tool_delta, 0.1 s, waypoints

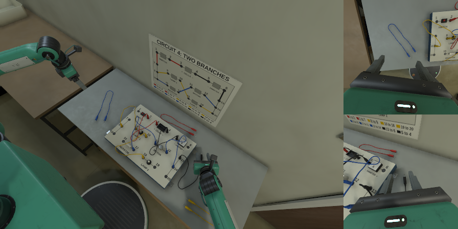R 211 819 272, 6 60 80, 100 -6 -4, 45. L -430 643 588, 14 98 11, 61 0 -79, 90. Base. Camera 898, 5 84 53, 100 -6 0

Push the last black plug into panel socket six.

R490506510500502506500 L500500500500501501500 B500500500
